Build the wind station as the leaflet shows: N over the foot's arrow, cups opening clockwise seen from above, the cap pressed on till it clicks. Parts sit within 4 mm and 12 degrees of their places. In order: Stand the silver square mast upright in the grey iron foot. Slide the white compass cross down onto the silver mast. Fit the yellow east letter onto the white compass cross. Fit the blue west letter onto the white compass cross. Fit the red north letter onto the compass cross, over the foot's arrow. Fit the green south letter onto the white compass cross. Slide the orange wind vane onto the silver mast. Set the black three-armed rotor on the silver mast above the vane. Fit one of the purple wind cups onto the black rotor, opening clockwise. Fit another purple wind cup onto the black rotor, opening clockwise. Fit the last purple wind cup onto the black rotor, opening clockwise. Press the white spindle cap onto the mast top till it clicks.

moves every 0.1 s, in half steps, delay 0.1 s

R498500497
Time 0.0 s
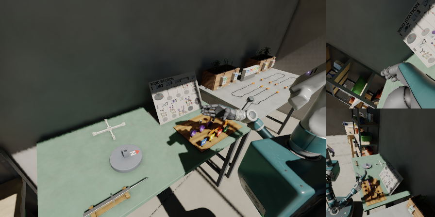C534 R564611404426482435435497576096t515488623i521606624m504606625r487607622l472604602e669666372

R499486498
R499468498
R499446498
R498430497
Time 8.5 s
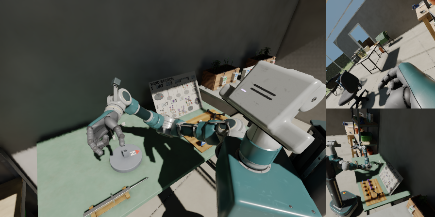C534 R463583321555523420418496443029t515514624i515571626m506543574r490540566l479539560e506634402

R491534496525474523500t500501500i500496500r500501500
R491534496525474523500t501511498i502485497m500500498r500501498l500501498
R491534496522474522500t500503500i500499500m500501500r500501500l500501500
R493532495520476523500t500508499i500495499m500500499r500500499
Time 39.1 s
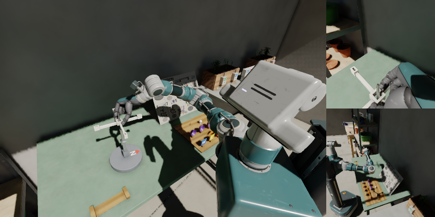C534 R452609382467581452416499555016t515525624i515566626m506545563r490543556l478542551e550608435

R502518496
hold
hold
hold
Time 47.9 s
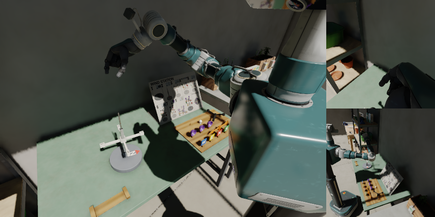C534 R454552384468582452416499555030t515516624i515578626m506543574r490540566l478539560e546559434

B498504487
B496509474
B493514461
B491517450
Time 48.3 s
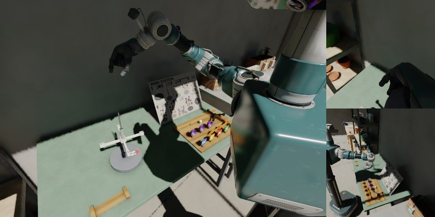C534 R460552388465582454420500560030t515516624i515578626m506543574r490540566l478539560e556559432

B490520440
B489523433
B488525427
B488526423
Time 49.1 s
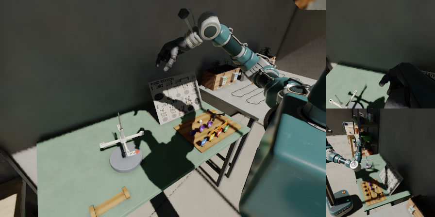C534 R501552403450582471450499586030t515516624i515578626m506543574r490540566l478539560e603559409

B489522433
B490520441
B492517451
B494513461
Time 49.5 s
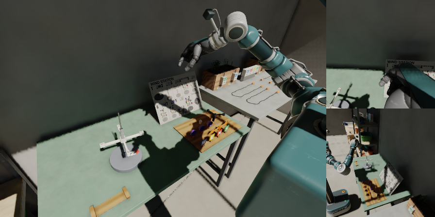C534 R523552404445582481467499594030t515516624i515578626m506543574r490540566l478539560e625559390

B496509473
B497504486
hold
hold
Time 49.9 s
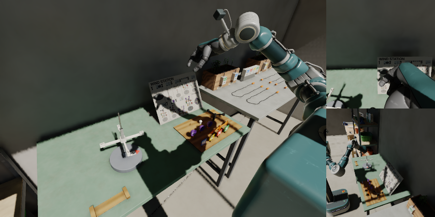C534 R530552404444582485474499596030t515516624i515578626m506543574r490540566l478539560e633559380

hold
hold
hold
R500498496t500499500i500502500m500500501
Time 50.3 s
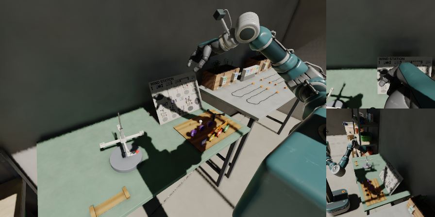C534 R530552404444582485473499596030t515516624i515578626m506543574r490540566l478539560e633559380

Rt500493501i502509501m499501512
Rt500484501i504515501m498510532
Rt500477500i505522499m499539547
Rt500479498i506520498m501559538
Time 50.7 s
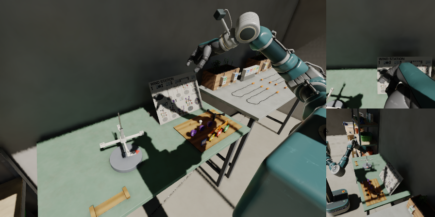C534 R530552404444582485474499596057t515501626i519593627m505553606r490540566l478539560e633559380

Ri505512497m502546519
Rm502527502
Ri502501499m500512499
hold
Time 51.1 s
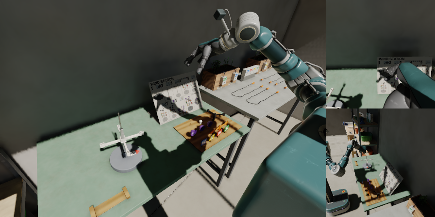C534 R530552404444582485474499596096t515489623i523602626m506601625r490540566l478539560e633559380

hold
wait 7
R505504497501500497500t500508501i500499499m500495500
R515512498501498495500t500514501i500493499m500489500
R522528499503496489500t500515501i500492500m500487501
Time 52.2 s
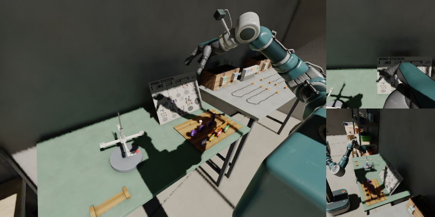C534 R531553404445582485474499596096t515490624i524600626m506606625r490540566l478539560e634559380

R526544501504496486500t500512500m500487500
R529562502506494483500t500512500i500493499m500488500
R532574502507492477500t500513500i500491500m500488500
R533582501510492473500t500513500i500490499m500488500
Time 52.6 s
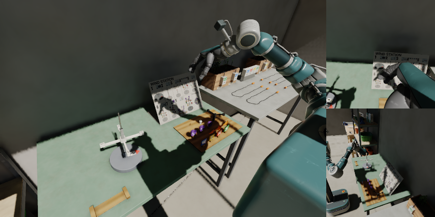C534 R536562405453587486470499596068t515507624i524591626m506589625r490540566l478539560e639559377

R536588502511490471500t500511500i500489500m500488500
R536592502511490468500t500509500i500489500m500488500
R536592502513490467500t500508500i500488500m500488500
R533590501515488466500t500508500i500488500m500490500
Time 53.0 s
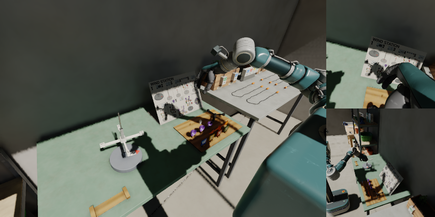C534 R546583406476597491463499593037t515522625i524576626m506573625r490540566l478539560e645561372

R532590500515488466500t500503500i500494500m500495500
R531590501515490466500t500504500i500495500m500497500
R532590500516490468500t501503499m500498499
R532592500516488468500t501508498i500496499m500495499r500500498l501501498
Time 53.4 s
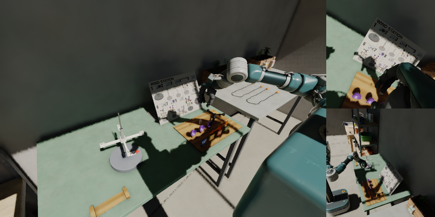C534 R553603408501600501455500589023t515528625i524567626m506565625r490540566l478539560e646564371

R533594501519488468500t500501500i500499500m500499500r500500501l501500500
R531594501518490471500t500504499i500497499m500498499r500500499l500500499e499516498
R531592501518490471500t499497501i500500501m500502501r500500501l500500501
R529584502515490475500
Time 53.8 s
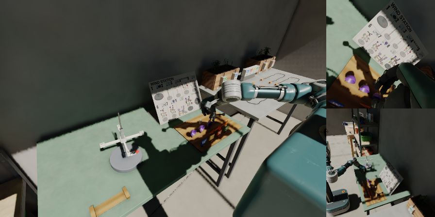C534 R560621409520597512449500586017t515532624i524564625m506563625r490540566l479539559e646567371

R528580500513492479500t500497501i500501500
R525570499512494481500
R521564500510496485500
R514554501509496488500
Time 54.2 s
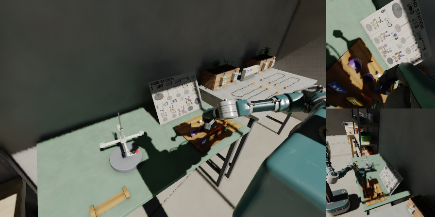C534 R567639410536590525443500582019t515530624i524564625m506564626r490540566l479539559e644574370

R513546502507496492500
R510536501504498495500
R508528502
R504516500
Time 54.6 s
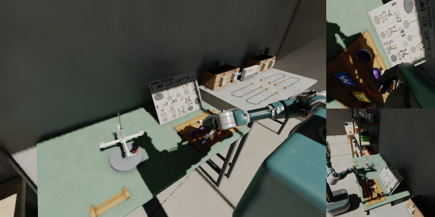C534 R570648411540587529442500581020t515530624i524564625m506564626r490540566l479539559e643577370

R501504497
hold
hold
hold
hold
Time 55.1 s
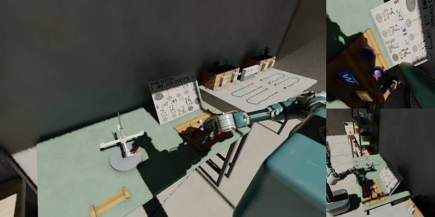C534 R571650411540587529442500582020t515530624i524564625m506564626r490540566l479539559e643578370

R497498499
hold
hold
R499498498
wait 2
R504514500501500502500
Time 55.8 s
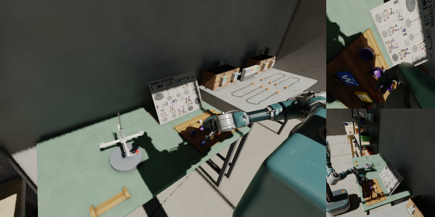C534 R570650412540587529442500582020t515530624i524564625m506564626r490540566l479539559e643578370

R508530502
R510538501
R508536502
R505528501
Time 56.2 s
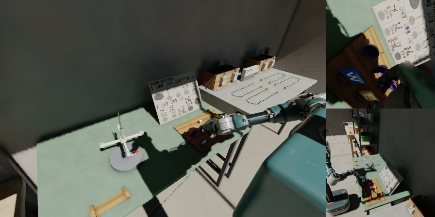C534 R572657413539587529442499582020t515530624i524564625m506564626r490540566l479539559e643580369

R505520501
R502512499
R501504497
hold
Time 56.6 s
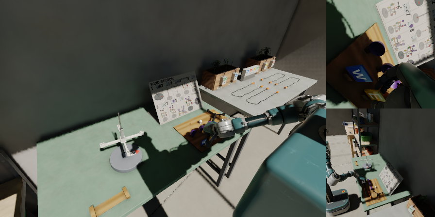C534 R573660413540587529442499582020t515530624i524564625m506564626r490540566l479539559e642581369

Rt500503500i500498501m500497500
Rt500506500i500496501m500495500
Ri500495500m500494500
Rt500505500i500493500m500494500
Rt500505500i500493500m500494500
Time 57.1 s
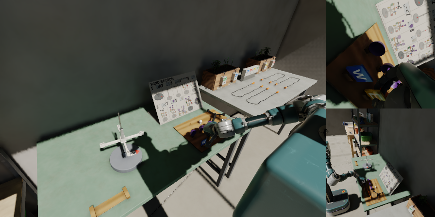C534 R573660413539587529442499582011t515534625i524561626m506560626r490540566l479539559e642581369

Ri500494500m500494500
Rt500505500i500493500m500494500
Rt500502499i500497499m500499499
Rt501508497i499496498m500497498r500500499l500500499
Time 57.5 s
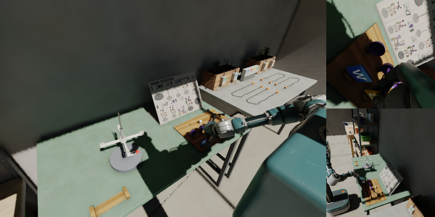C534 R573660413539587529442499582002t515537625i524554626m506553626r490540566l479539559e642581369

Rt501514494i498494497m500495496r500500497l501500497
R499498498t502516494m500494496
R499490498i498492497m500493496r500500497
R499480498t501514495r500500497l501500498
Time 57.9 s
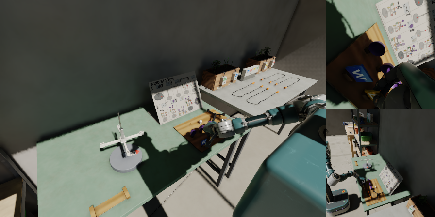C534 R573660413539587529442499582000t515539624i524554626m506553625r490540563l479539557e642581369

R501470497l501500498
R501462497r500500497l500500498
R498460497r500500497l500500498
R499466498
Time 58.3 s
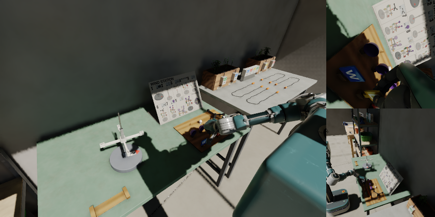C534 R573654413539587529442499581000t515539624i524553626m507553625r490540561l479539555e644578369

R499480498r500501497l500501498
hold
R498498497
Rt502514495r500501499l500501499
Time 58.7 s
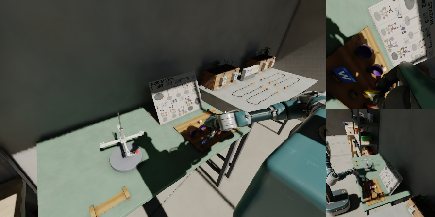C534 R573650413540587529442499582000t515539624i524553626m507553625r490541557l479540552e645576369

R498496497
R494484494500498500500
R485472490500494500500r499501499l500501499
R469466483500490500500e495490507
R453466474500486500500e486496513
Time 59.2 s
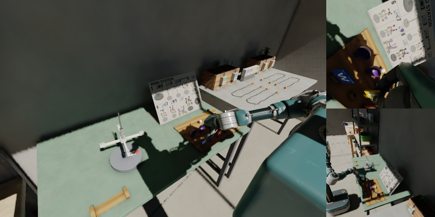C534 R571647412539587530440499580000t515539624i524553626m507553625r490542556l478541551e645576369

R436464466500480500500
R426464460500474500500
R418464455500470500500
R414464453500468500500
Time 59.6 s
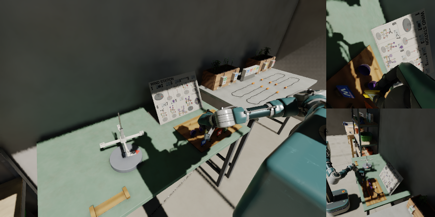C534 R559640406534587535430499571000t515539624i524553626m507553625r490542556l478542551e640577372

R412464452500466500500
R411468450498464501500
R411470450499462503500e450508522
R412470452501462502500
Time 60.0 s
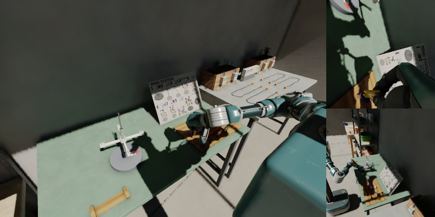C534 R540633397525587542414499552000t515539624i524553626m507553625r490542556l478542551e631582376

R413470454500462500500
R413472454498462501500
R413474454498462501500
R413476454498462501500
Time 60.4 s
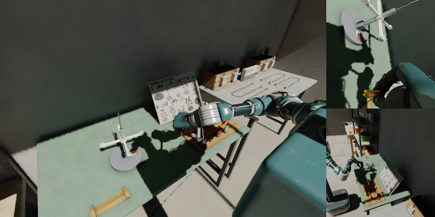C534 R521627387512588547403499526000t515539624i524553626m507553625r490542556l478542551e618584381

R413476454500462500500e436498517
R412476452500462500500e433494516
R409476451498462501500e429490514
R410478453498462501500e427490510
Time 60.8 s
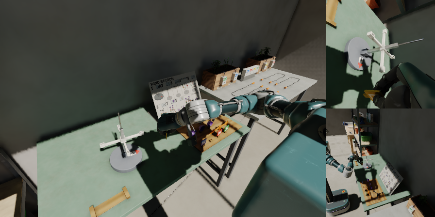C534 R502622378499588548400499499000t515539624i524553626m507553625r490542556l478542551e604584385

R411478455501466502500e428490507
R415482454501468502500
R420484459498472501500
R427488462498476501500
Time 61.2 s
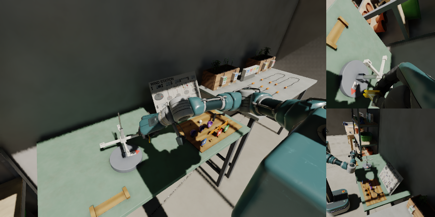C534 R483617368486588546404499473000t515539624i524553626m507553625r490542556l478542551e587582386

R436492466500480500500
R444496468500482500500
R452502473500486500500
R462508478501490502500
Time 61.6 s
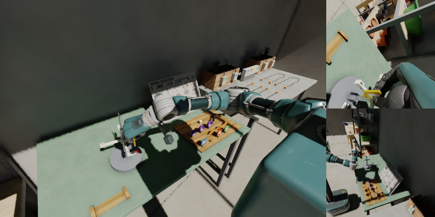C534 R468616361479588543409499459000t515539624i524553626m507553625r490542556l478542551e574580385

R476514486501492502500
R490518492
R498512497
hold
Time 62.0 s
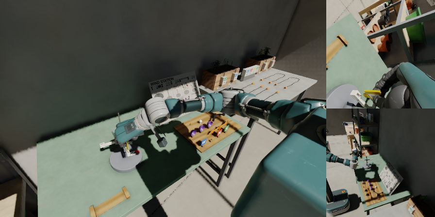C534 R463619358477588542412499453000t515539624i524553626m507553625r490542556l478542551e570582383

hold
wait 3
R500502496
R501502495
hold
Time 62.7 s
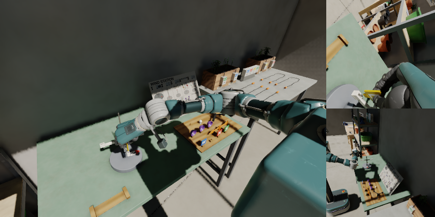C534 R463619358476588542412498453000t515539624i524553626m507553625r490542556l478542551e570582383

hold
hold
R499508498
R500516500t503514495i499493497r500501500
R501518497500502500500
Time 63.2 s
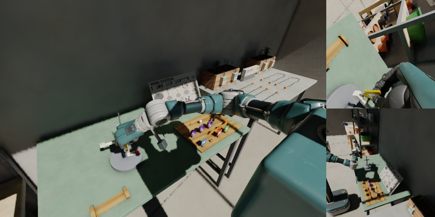C534 R463620358476588542412498453000t516539624i524553626m507553625r490542556l478542551e570583383

R501512497
R501510497
R501510497
R501510497500498500500
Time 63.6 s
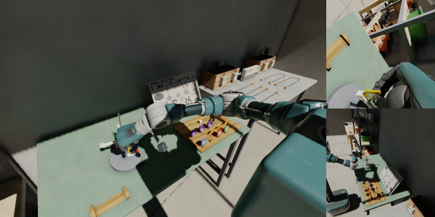C534 R463623358477588542411498454000t516539624i525553625m507553625r490543556l478542551e570585382

R502510499
R502508499500496500500
R502506499
R502502499502498499500
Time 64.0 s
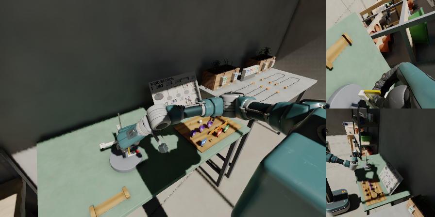C534 R463625359476588541412498452000t516539624i525553625m507553625r490543556l478542551e571585382

R501502497
hold
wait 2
Rt502511496i498495498m499495498
Rt501504499i499498500m500498500
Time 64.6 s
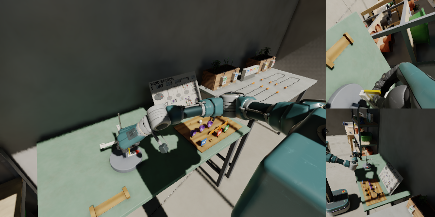C534 R464626359476588542412499452000t516539624i525553625m507553625r490543556l478542551e571585382

Rt500499500i500501500m500501500
Rt500498500i500501500
Rt500498500i500502499m500502499
Rt500498500i500502500m500503500
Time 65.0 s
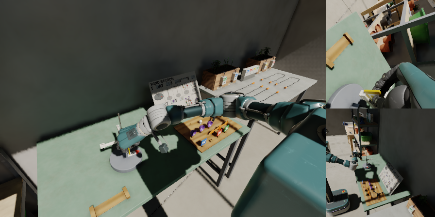C534 R464626359476588542412499452003t516537624i525555626m507555625r490543556l478542551e571585382

Rt500495500i500507500m500507500r500499501l500499501
Rt499494500i500507500m500507500r500499502
Rr500498506l501498505
Ri499503500m499503500r500499504l501499503
